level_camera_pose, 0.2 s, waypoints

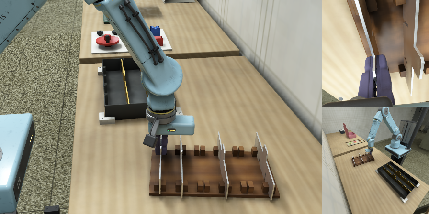R 3 567 792, 0 100 0, 100 0 -2, 2. Base. Camera 635, 0 49 87, 100 -1 0
R501642448500600500600500498002 B500500500

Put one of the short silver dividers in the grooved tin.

R501634448500600500600500498000
